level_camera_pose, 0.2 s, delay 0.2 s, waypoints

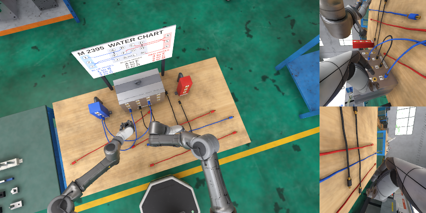R 155 1245 94, 46 65 -61, 79 1 61, 14, tips 15 30 134, 17 72 136, 7 47 80, -11 43 71. L -209 1199 188, -29 65 71, -92 0 -38, 13, tips 15 -30 134, 17 -72 135, 7 -47 80, -11 -43 71. Base. Camera 1350, 1 97 24, 100 -1 0
R539811273546565439579501561014t500500500i500500500m500500500r500500500 L448800297471565571408500462013t500500500i500500500m500500500r500500500 B500500500

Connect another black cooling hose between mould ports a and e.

R543820272528564428593500537014 L448806297471565570408500461013t500501499i500499500r500500499
